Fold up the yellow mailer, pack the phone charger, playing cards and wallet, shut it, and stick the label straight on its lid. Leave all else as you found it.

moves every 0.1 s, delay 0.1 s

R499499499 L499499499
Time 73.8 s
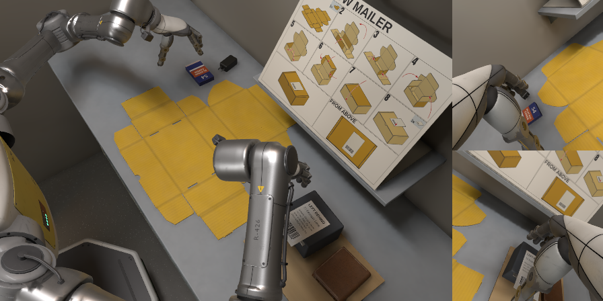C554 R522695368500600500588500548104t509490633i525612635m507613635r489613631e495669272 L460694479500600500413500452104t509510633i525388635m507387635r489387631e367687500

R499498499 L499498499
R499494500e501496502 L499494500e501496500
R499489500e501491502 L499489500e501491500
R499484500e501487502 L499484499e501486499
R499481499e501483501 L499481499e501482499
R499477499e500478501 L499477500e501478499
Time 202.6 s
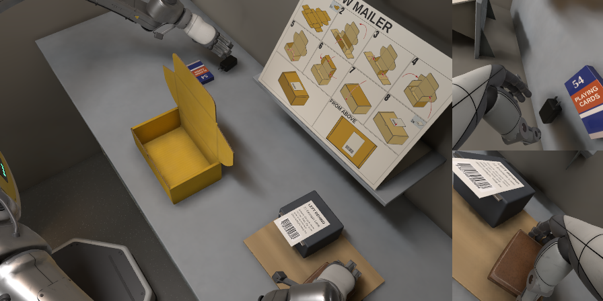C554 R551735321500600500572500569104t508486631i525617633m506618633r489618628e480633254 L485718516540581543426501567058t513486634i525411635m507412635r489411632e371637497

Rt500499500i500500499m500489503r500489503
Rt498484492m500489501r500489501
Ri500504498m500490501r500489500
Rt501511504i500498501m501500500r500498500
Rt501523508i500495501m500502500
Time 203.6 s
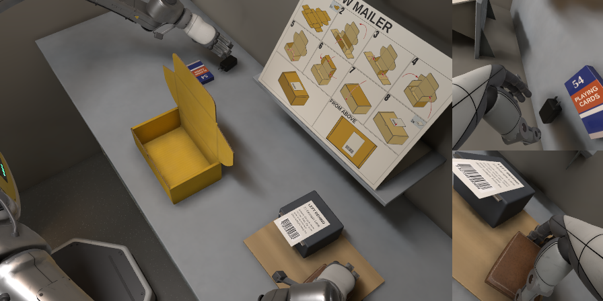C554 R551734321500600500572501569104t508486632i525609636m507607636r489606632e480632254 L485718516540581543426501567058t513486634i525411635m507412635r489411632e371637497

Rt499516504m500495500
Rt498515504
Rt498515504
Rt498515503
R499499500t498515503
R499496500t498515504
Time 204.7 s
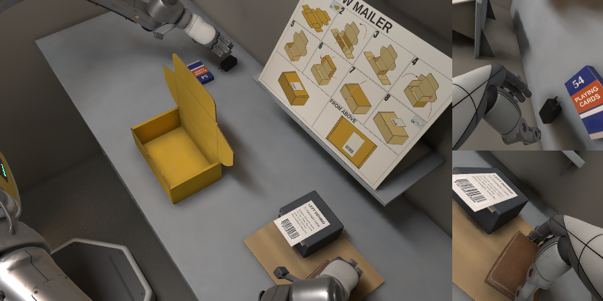C554 R551724321500600500572500569104t508486632i525609636m507607636r489606632e479623253 L485718516540581543426501567058t513486634i525411635m507412635r489411632e371637497

R496457499t496513503
R495462499t496513503
R493473501500499500500t496513503
R486483507500496500500t496513503
R478489514500492500500t496514503
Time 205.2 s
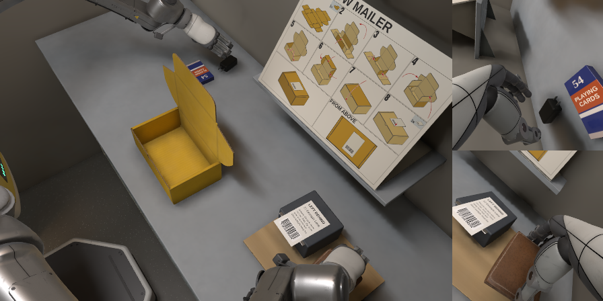C554 R548708321501600500570499571104t508486632i525609636m507607636r489605632e475612249 L485718516540581543426501567058t513486634i525411635m507412635r489411632e371638497

R468491523500488500500t496514503i500494502r501496500
R459493531500485501500t496514503
R452494537500482501500t496514503
R447495541500480500500t496514503e506497508
R445495543500479500500t496514503r500496501e509500511
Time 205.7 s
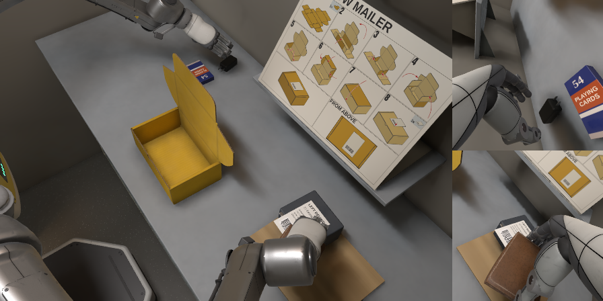C554 R526704338501600500547500588104t508486631i525609636m507606636r489605631e475610250 L485718516540581543426501567058t513486634i525411635m507412635r489411632e371638497

R445496544500479501500t496514503e512504513
R446498542500479501500t496514503e515506517
R448499539500480501500t496514503e516506518
R450499535501482501500t496514503e516507521
R452499531501483501500t496514503e515508520
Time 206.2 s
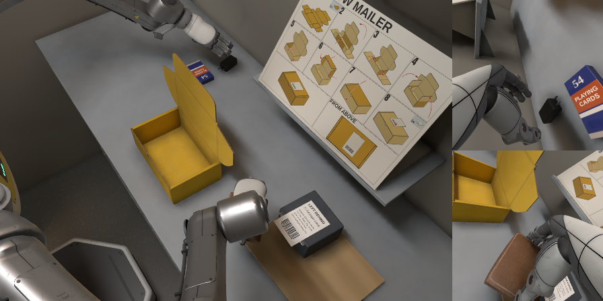C554 R499703359501600500512500599104t508486631i525609636m507606636r489605632e481612257 L485718516540581543426501567058t513486634i525411635m507412635r489411632e371638497

R452499529500484500500t496514503e516509523
R452499529500484500500t497514503e517511525
R454499531500484501500t497514503
R458500533500483501500t497514503r500497500
R464500539500482500500t497514503
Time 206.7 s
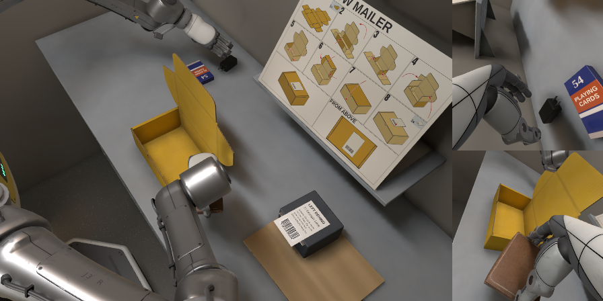C554 R475704375501600499481501598104t508486631i525609636m507606636r489605632e490618271 L485718516540581543426501567058t513486634i525411635m507412635r489411632e371638497

R468502546501482501500t497514503
R471506554501481501500t497514503r500496500e521506571
R474509557500481500500t497515503e517501579
R480508548500484499500t497515503
R486506534501489500500t497515503
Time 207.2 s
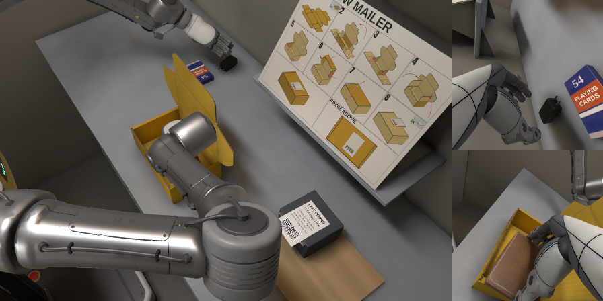C554 R460708402500600499450501586104t508486631i525609636m507606636r489605631e499620306 L485719516540581543426501567058t513486634i525411635m507412635r489411632e371637497

R493502517501494500500t497515503
Rt497515503
Rt497515503
Rt497515503
Rt497515503
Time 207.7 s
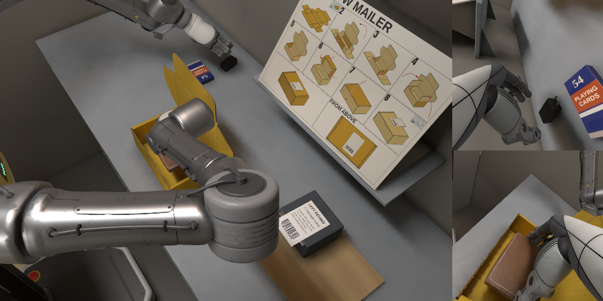C554 R459708407500600500445500584104t508486631i525609636m507606636r489605631e499620312 L485718516540581543426501567058t513486634i525411635m507412635r489411632e371637497

Rt497515503r500496501
R499500499t497515503
Rt497515503
Rt497515503
Rt497515503
Rt497515503
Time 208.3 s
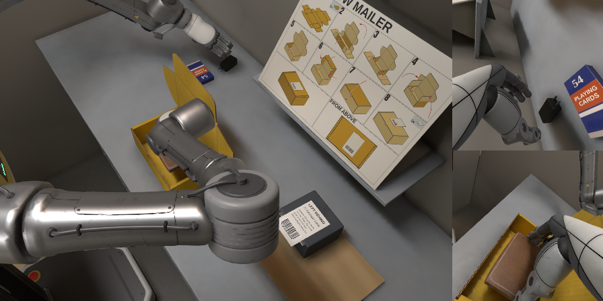C554 R459709407500600500445500584104t508486631i525609636m507606636r489605632e499620312 L485718516540581543426501567058t513486634i525411635m507412635r489411632e371637497

Rt497515503
R500502501t497515503
R499506504t497515504
R499511507500501500500t497515504
R499515508t497515503
R499519507t497515503
R499522504t497515503
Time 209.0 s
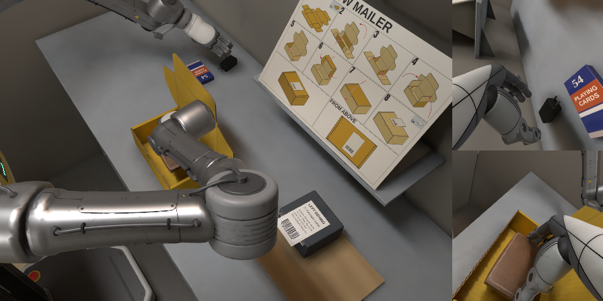C554 R459714410500600499446500584104t508486632i525609636m507606636r489605632e499626316 L485718516540581543426501567058t513486634i525411635m507412635r489411632e371637497

R499526500t497515503
R499531499t497515503
R499530499t497515503
R499524499t497515503
R499518499t497515503
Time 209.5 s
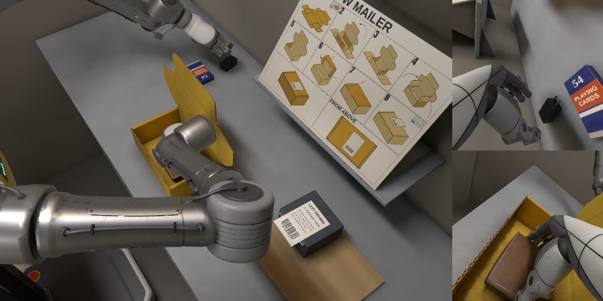C554 R459730411500600499446501584104t508486631i525609636m507606636r489605632e498638318 L485718516540581543426501567058t513486634i525411635m507412635r489411632e371637497

R499513499t497515503
R499508499t497515503
R499505498t497515503
R499503499t497515503
Rt497515503
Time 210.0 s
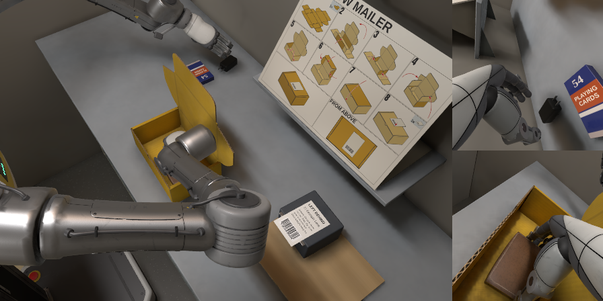C554 R459736411500600500446500584104t508486631i525609636m507606636r489605632e497643318 L485718516540581543426501567058t513486634i525411635m507412635r489411632e371637497

Rt497515504
Rt497515504
Rt497515503
Rt498508502i500497501m500498500r500498500 L504503499i500501500r500501500
Rt500500499i500501500m500501500r500501500 L513509501
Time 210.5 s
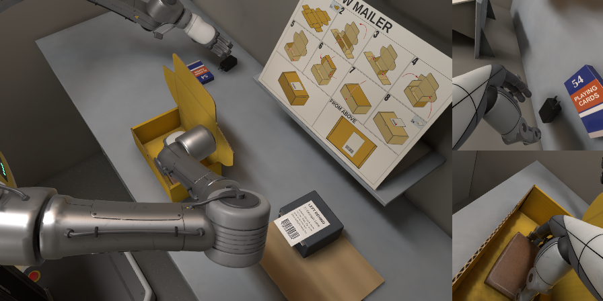C554 R459736411500600499446501584104t508485631i525609636m507606636r489605632e497643318 L485718516540581543426501567058t513486634i525411635m507412635r489411632e372638496

L518515502
Rt500500499i500501500m500501500r500501500 L518518501
R499498498t500499500i500501499m500501500r500501500 L512520500501499500500
R499495498t500499500i500503499m500502500r500501500 L504519500
R499490499t500496498i500506497m500505500r500505500 L500517499
